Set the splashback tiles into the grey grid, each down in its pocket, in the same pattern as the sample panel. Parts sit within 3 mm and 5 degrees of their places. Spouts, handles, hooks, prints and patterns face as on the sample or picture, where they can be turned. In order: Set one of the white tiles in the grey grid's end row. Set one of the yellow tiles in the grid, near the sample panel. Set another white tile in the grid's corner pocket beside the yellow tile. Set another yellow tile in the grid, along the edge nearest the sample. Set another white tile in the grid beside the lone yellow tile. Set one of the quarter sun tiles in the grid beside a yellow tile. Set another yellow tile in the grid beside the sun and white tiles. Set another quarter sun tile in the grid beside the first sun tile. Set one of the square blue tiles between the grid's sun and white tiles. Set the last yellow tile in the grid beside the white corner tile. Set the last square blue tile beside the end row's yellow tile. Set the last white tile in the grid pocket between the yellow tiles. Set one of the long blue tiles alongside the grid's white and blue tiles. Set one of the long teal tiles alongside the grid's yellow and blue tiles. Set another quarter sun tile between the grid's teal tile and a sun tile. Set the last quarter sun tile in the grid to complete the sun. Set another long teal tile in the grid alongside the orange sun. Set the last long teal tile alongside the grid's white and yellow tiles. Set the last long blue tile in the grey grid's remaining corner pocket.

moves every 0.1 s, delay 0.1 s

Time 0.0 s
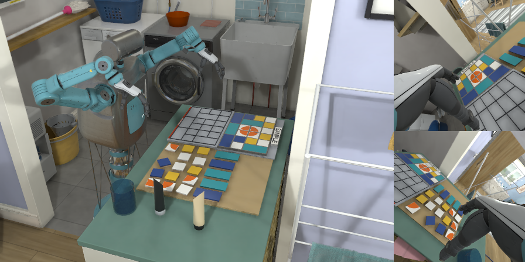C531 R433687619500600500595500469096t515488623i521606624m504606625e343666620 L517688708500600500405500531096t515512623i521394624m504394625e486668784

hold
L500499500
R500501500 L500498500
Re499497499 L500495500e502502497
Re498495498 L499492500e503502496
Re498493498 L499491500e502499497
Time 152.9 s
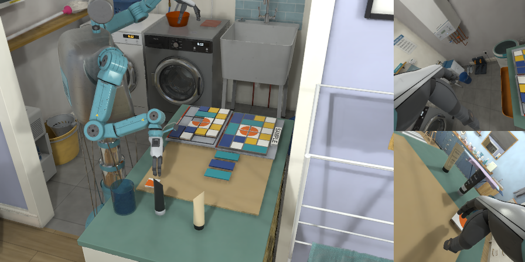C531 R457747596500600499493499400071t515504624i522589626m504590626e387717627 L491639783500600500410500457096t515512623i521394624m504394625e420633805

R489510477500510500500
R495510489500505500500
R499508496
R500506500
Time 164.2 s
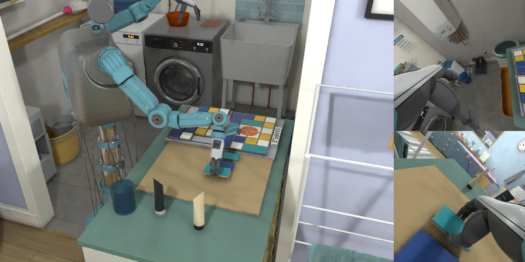C531 R521750598500600499472500404049t515515624i521579625m504579625e457709642 L491639783500600500410500457096t515512623i521394624m504394625e420633805

R481489555497477501500e463526511
R478495564497475501500e461525519
R477499568498475501500e462522524
R477500569498476501500e463518521
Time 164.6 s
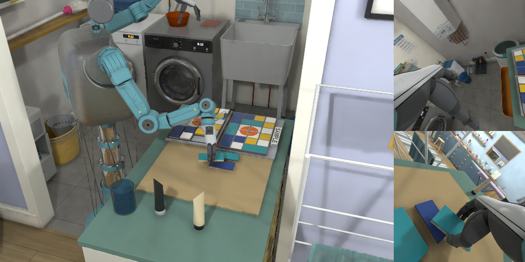C531 R514745619500600495503495400049t515515624i521579625m504579625e442719648 L491638783500600500410500457096t515512623i521394624m504394625e420633805

R477500568498476500500e466514516
R476500568498476500500e468510514
R476500569498475500500e471508513
R477500569498475499500e475506513
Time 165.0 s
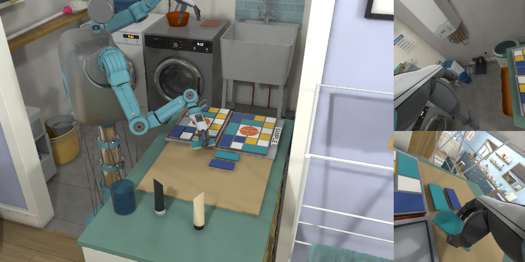C531 R505745648502600492537492408049t515515624i521579625m504579625e428725656 L491639783500600500410500457096t515512623i521394624m504394625e420633805

R477500569498476499500e478504512
R477500568498476499500e481502512
R477500568498475499500e484501512
R477500568499475498500e487501513
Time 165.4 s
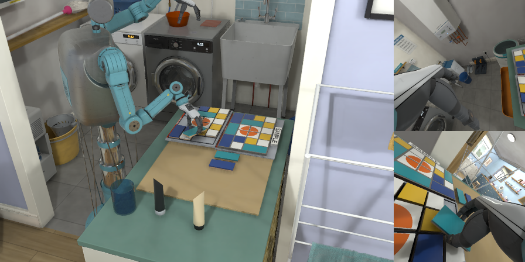C531 R495745676507599490567488427049t515515624i521579625m504579625e418727661 L491638783500600500410500457096t515512623i521394624m504394625e420633805

R477500565499476498500t500516498m500495500e490501512
R479500557499477498500e494500510
R484500545499480499500e496500506
R489500532500485499500e498499503
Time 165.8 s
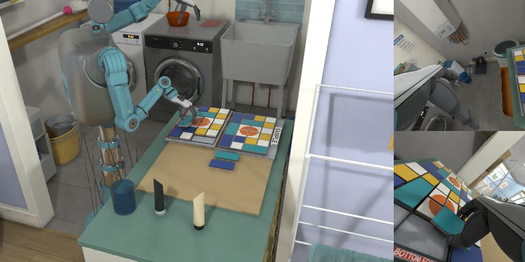C531 R487745703513599491587484454049t515515624i521579625m504579626e414728666 L491639783500600500410500457096t515512623i521394624m504394625e420633805

R494502519500490499500
R498504508
R500506501
R500505499
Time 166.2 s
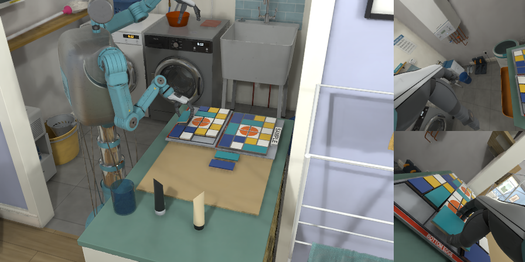C531 R484746713516598492593482469049t515515624i521579625m504579626e414727667 L491639783500600500410500457096t515512623i521394624m504394625e420633805

hold
hold
hold
R500504500
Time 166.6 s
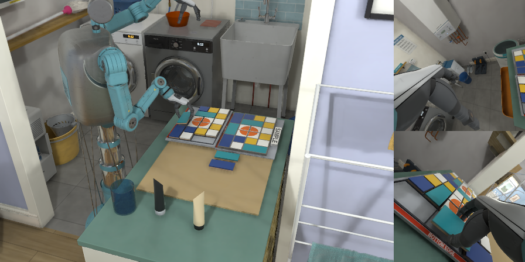C531 R484748712516598492593483469049t515515624i521579625m504579626e413727666 L491639783500600500410500457096t515512623i521394624m504394625e420633805

R500508501
R500508501
R500506501
R499504501
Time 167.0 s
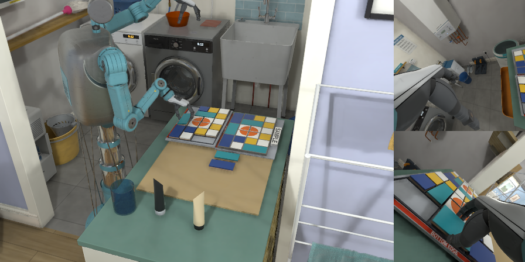C531 R484751713516598492593483469049t515515624i521579625m504579626e413727666 L491639783500600500410500457096t515512623i521394624m504394625e420633805

R498503502502499500500
hold
hold
hold
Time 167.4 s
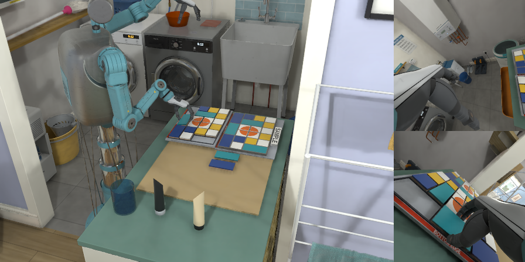C531 R484752713516599494594483469049t515516624i521579625m504579626e412727665 L491639783500600500410500457096t515512623i521394624m504394625e420633805

hold
hold
hold
hold
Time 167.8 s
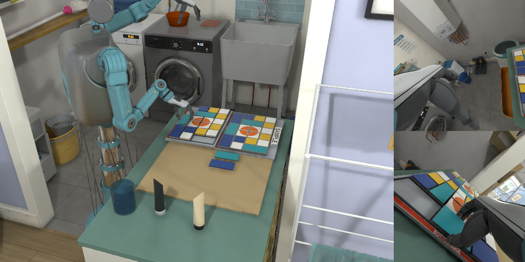C531 R484752713516599494594483469049t515516624i521579625m504579626e412727665 L491639783500600500410500457096t515512623i521394624m504394625e420633805

hold
hold
hold
Rt502516497m500495498
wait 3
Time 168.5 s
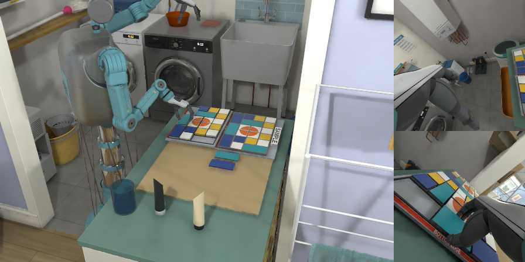C531 R483752713516599494594483469049t515516624i521579625m504579625e412727665 L491639783500600500410500457096t515512623i521394624m504394625e420633805

hold
hold
hold
Rt500508499i500494499m500497499
R501500500t500501500i500499500m500499500
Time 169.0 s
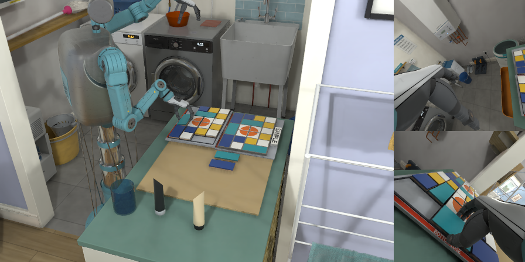C531 R483752713516599494594483469049t516516624i521579625m504579625e412727665 L491639783500600500410500457096t515512623i521394624m504394625e420633805

R501500500500500501500t500499500i500501500m500501500
R500499500t500499500i500502500m500502500
R500498500t500499500i500503500m500503500
R500497500t500498500i500503500m500503500
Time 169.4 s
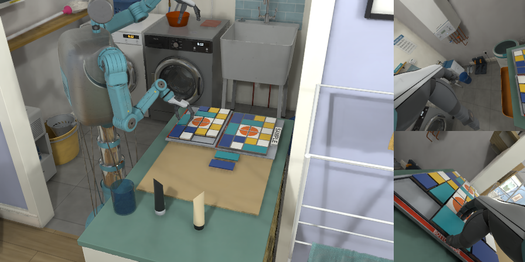C531 R484752713515599494594484469052t515513624i521580625m504581625e412727665 L491639783500600500410500457096t515512623i521394624m504394625e420633805

R500491500t500494500i500506500m500505500
R501487499500500501500i500504500m500503500
R505489493500495501500
R510495485501489501500t500499500e515501471
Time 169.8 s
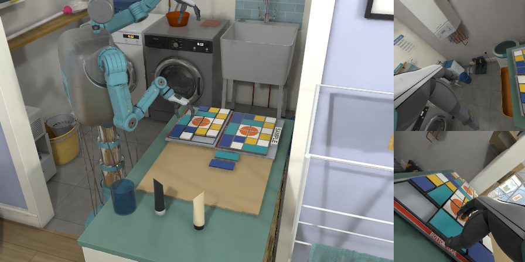C531 R484748713515599494594484469061t515509624i521585625m504585625e413727666 L491639783500600500410500457096t515512623i521394624m504394625e420633805

R516499474501482502500e523498450
R522500465500478502500e519494443
R527500458500476502500e515489440
R529500455500475503500
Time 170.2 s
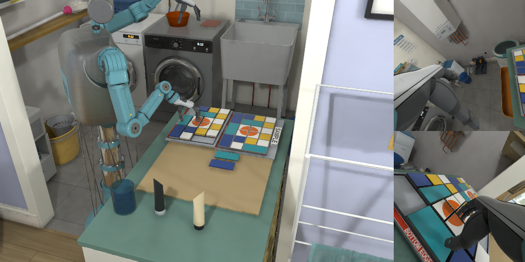C531 R491747701513599499599487495063t515508624i521586625m504585625e419726649 L491638782500600500410500457096t515512623i521394624m504394625e420633805

R530499453500475503500
R530499453500475503500
R530500453500475503500
R530500453500475502500
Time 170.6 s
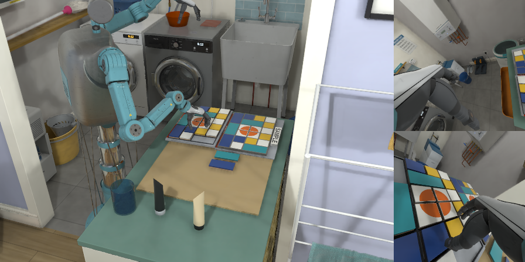C531 R503747682509600502595491531063t515508624i521586625m504585625e426717623 L491638783500600500410500457096t515512623i521394624m504394625e420633805

R530500454500476502500
R531500454499476503500
R531500453499476503500
R532499453499476502500
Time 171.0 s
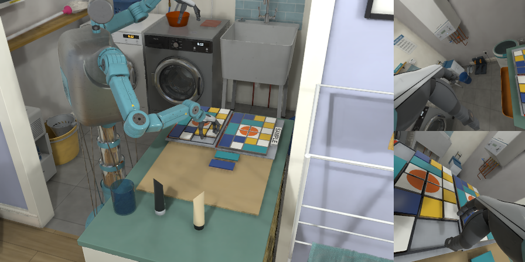C531 R515747662504600502578495562063t515508624i521586625m504585625e436696604 L491638783500600500410500457096t515512623i521394624m504394625e420633805

R531499453499475501500
R531499454498475501500
R527500459498476501500
R523501465498477501500
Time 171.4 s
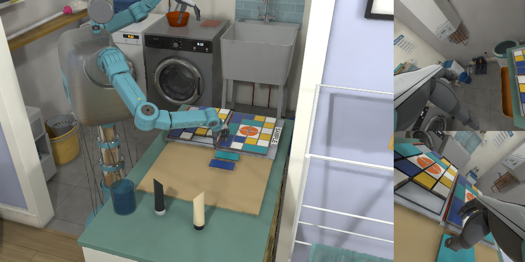C531 R528747642502600502553498585063t515508624i521586625m504585625e447687604 L491638783500600500410500457096t515512623i521394624m504394625e420633805

R517506474499481501500
R511510483499487501500
R505511491498493500500
R502509497
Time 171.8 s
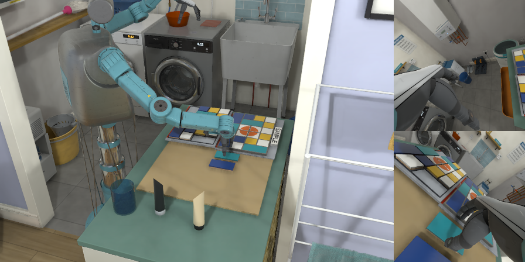C531 R534749633500600501531499595063t515508624i521586625m504585625e461687616 L491639783500600500410500457096t515512623i521394624m504394625e420633805

R500507499
R500505500
hold
hold
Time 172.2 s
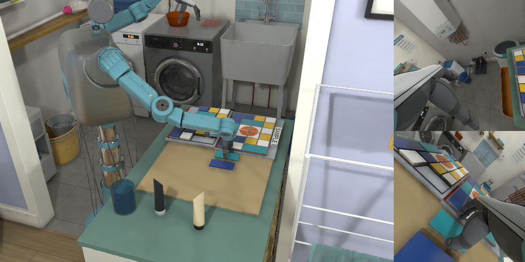C531 R534752632501600500530500595063t515508624i521586625m504585625e463687619 L491638783500600500410500457096t515512623i521394624m504394625e420633805

hold
R500506499
R500512500
R500511501
R500507500
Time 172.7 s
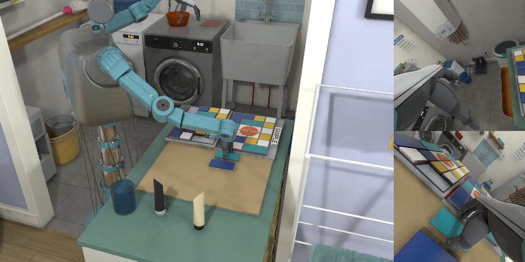C531 R534754632501600500530500595063t515508624i521586625m504585625e463688620 L491638783500600500410500457096t515512623i521394624m504394625e420633805

hold
hold
hold
R500502500t500501500i500499500m500500501
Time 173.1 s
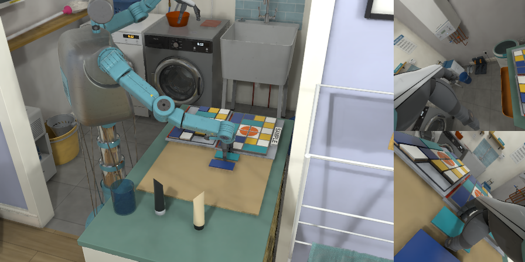C531 R534756632501600500530500595063t515508624i521586625m504586625e464688621 L491638783500600500410500457096t515512623i521394624m504394625e420633805

Rt500506500i500494500m500494501
R500503500t500512500i500488500m500488500
Rt500501500i500499500m500499500
Rt500504500i500499500m500501500
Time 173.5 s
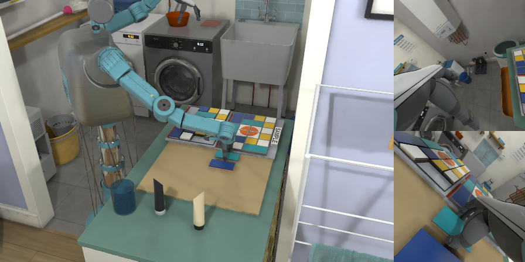C531 R534756632501600500530500595050t515513625i521579626m504579626e464688622 L491639783500600500410500457096t515512623i521394624m504394625e420633805

Rt500510499i499496499m500500499
Rt501517498i499489499m500495499
hold
R500498500t501516498i500488499m500493499
R500492500
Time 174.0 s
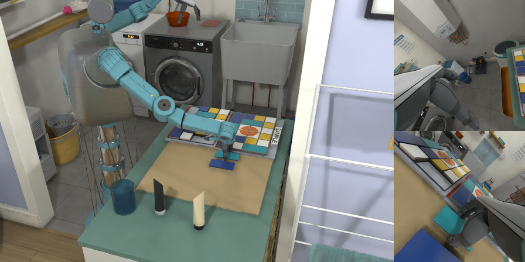C531 R534757632501600500530500595049t515516624i521579625m504580625e464688622 L491639783500600500410500457096t515512623i521394624m504394625e420633805

R499485500
R495481506501501500500m500495499
R488480514502501499500
R478482525504500498500
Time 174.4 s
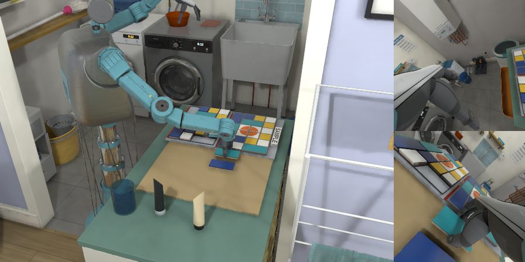C531 R534752633501600500531500595049t515515625i521578626m504579625e461688617 L491639783500600500410500457096t515512623i521394624m504394625e420633805

R469484534505500497500
R461490543505500497500
R458496547505500497500
R461499545505500497500
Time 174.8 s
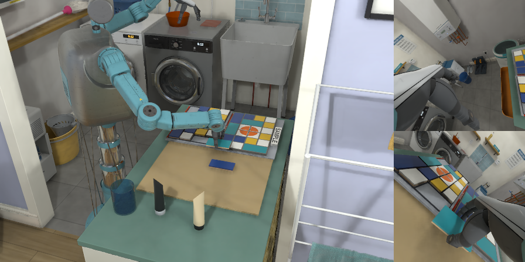C531 R522746646504600505531494595049t515515625i521578626m504579625e447689605 L491638783500600500410500457096t515512623i521394624m504394625e420633805

R467499539505500497500
R475499529505500498500
R483500519503500498500e491500496
R492502509502500499500e496500498
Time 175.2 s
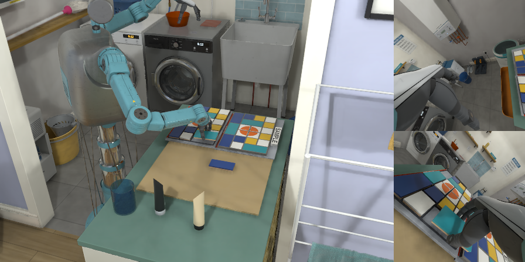C531 R509745663508599511531487594049t515515625i521578626m504579625e438690600 L491639783500600500410500457096t515512623i521394624m504394625e420633805

R498503503
R500504500
R500503500
hold
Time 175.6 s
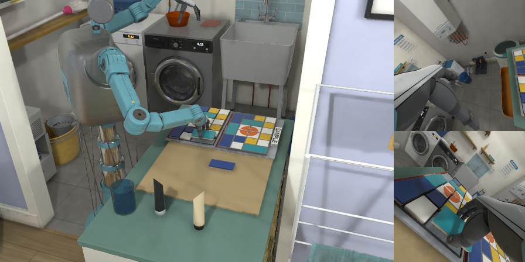C531 R507747665509599513531485594049t515515625i521578626m504579625e437690600 L491639783500600500410500457096t515512623i521394624m504394625e420633805

R500500500
hold
hold
R501505499502501501500
R501510499503501502500
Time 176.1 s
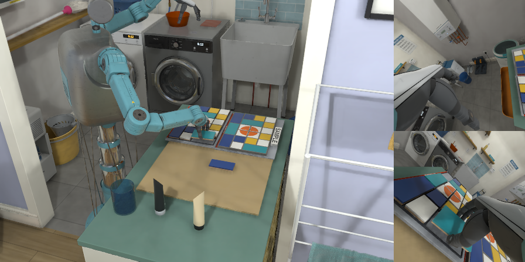C531 R507747665509599513531485594049t515515625i521578626m504579625e437690600 L491639783500600500410500457096t515512623i521394624m504394625e420633805

R500511499
R499508499
R498505499501500501500
R498503499501500502500
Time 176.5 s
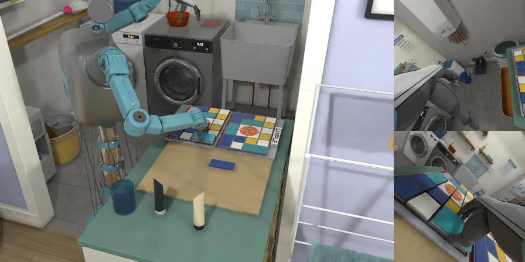C531 R507751665507599515532483593049t515515625i521578626m504579625e437693602 L491639783500600500410500457096t515512623i521394624m504394625e420633805

R499501499
hold
hold
Rt501508499i500495499m500498499
Rt499500500i500499500m500499500
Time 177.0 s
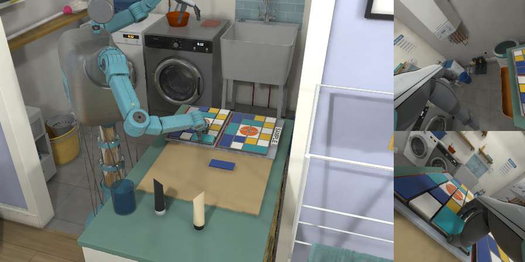C531 R506752665506599516533483593049t515515625i521578626m504579625e437694602 L491639783500600500410500457096t515512623i521394624m504394625e420633805

R500500500499500500500t500499500i500501500m500501500
Rt500498500i500501500m500501500
R500499500t500498500i500502500m500502500
R500497500499500501500t500497500i500503500m500503500
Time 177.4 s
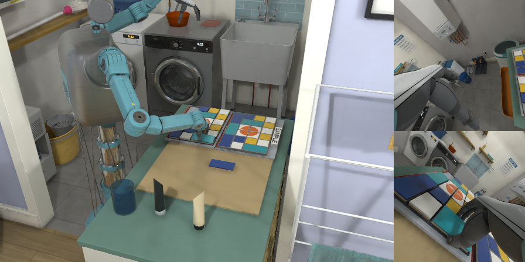C531 R506752665506599515533484593052t515513625i521580626m504581625e437693602 L491639783500600500410500457096t515512623i521394624m504394625e420633805

R500491500t500491500i500508500m500508500
R500486500500501500500t500491500i500509500m500508500
R501488498500505500500i500506500
R502494495500511500500
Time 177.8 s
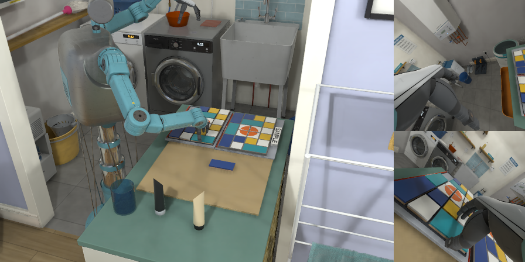C531 R506749665505599515533485593066t515506625i521587626m504587625e437691601 L491639783500600500410500457096t515512623i521394624m504394625e420633805

R503499492499518501500t501499500
R504500490499523501500
R505500488499526500500
R506500487499526500500
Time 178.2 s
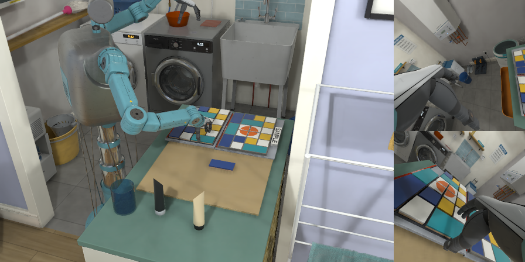C531 R507747662507599512554486583071t515503625i521590626m504590625e434688597 L491639783500600500410500457096t515512623i521394624m504394625e420633805

R506499486499526501500
R507499486499526501500
R507500485499526501500
R507500485500526501500
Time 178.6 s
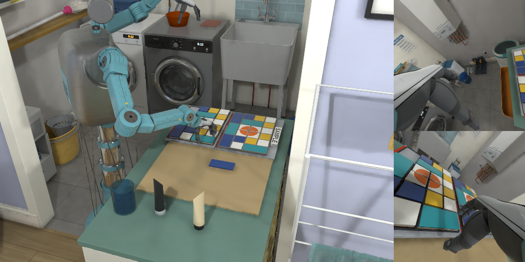C531 R510747656510599507581488558071t515503625i521590626m504590625e428691597 L491639783500600500410500457096t515512623i521394624m504394625e420633805

R507500485499526501500
R507500486499526501500
R507500486499526501500
R507500486500526501500
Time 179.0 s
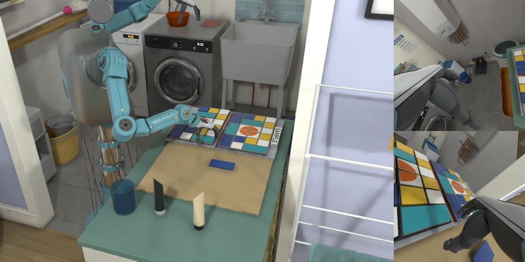C531 R513747649510599503596490524071t515503625i521590626m504590625e422702604 L491638783500600500410500457096t515512623i521394624m504394625e420633805

R507500486499525501500
R507500485499525501500
R506501485500526501500
R506501486500526501500
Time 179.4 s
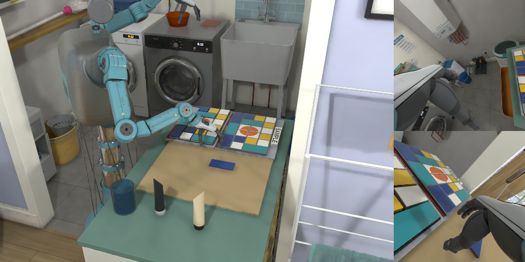C531 R515747643509600499599491488071t515503625i521590626m504590625e422710613 L491638783500600500410500457096t515512623i521394624m504394625e420633805

R507500486500525501500
R507500486500525501500
R507500486500526502500
R507500486500526502500
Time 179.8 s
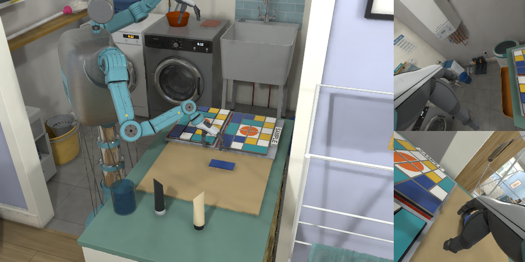C531 R518747637507600498588493453071t515503625i521590626m504590625e426716622 L491638783500600500410500457096t515512623i521394624m504394625e420633805

R507500485500525501500
R507500485500525501500
R507500485501525501500
R507500485501525501500
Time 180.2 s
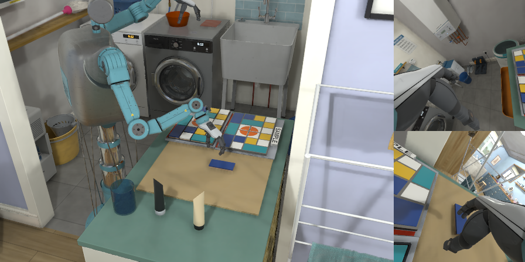C531 R520747631503600496565495424071t515503625i521590626m504590625e434718630 L491639783500600500410500457096t515512623i521394624m504394625e420633805

R507500485500526501500
R507500486500526500500
R507500485501525500500
R507500485501525500500
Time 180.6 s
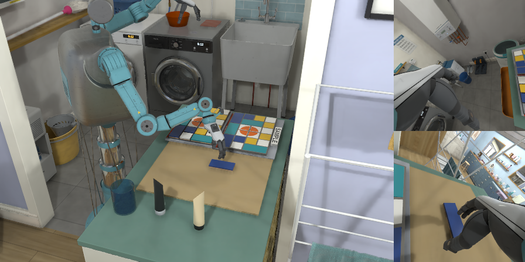C531 R523747625501600497533497406071t515503625i521590626m504590625e444716638 L491639783500600500410500457096t515512623i521394624m504394625e420633805

R507499485501526500500
R506500486501525500500
R506500486501524500500
R505501488501523500500
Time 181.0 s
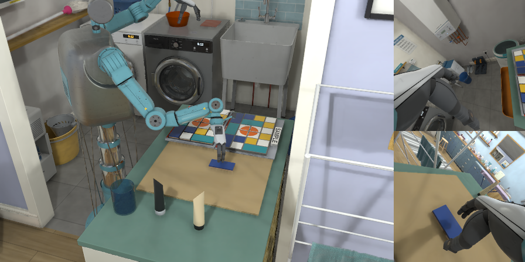C531 R526747618500600499496499400071t515503625i521590626m504590625e454711643 L491639783500600500410500457096t515512623i521394624m504394625e420633805

R504505491501518500500
R502509494500513500500
R501510497500507500500
R501508499
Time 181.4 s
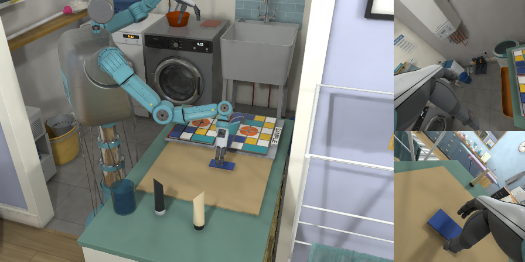C531 R527749614500600500470500405071t515503625i521590626m504590625e462705646 L491639783500600500410500457096t515512623i521394624m504394625e420633805

R500506500
R500504500
hold
hold
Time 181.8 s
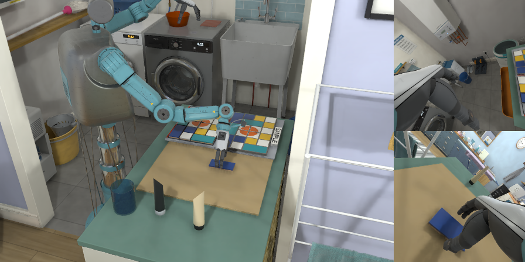C531 R528752614500600500468500405071t515503625i521590626m504590625e463704646 L491639783500600500410500457096t515512623i521394624m504394625e420633805

hold
Re499498492
Re499496484
Re500493479
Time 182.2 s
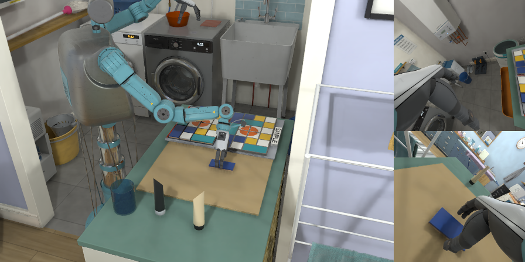C531 R528752614500600500468500405071t515503625i521590626m504590625e463704645 L491638783500600500410500457096t515512623i521394624m504394625e420633805

R500500500e501492478
Re501490478
Re502489480
Re503487481
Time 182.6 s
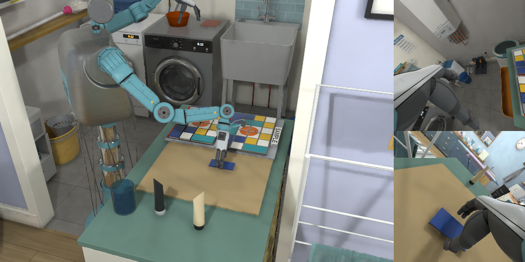C531 R528752614500600500468500405071t515503625i521590626m504590625e463701637 L491639783500600500410500457096t515512623i521394624m504394625e420633805

R500500500e503486483
Re504486484
Re505485485
Re505484487
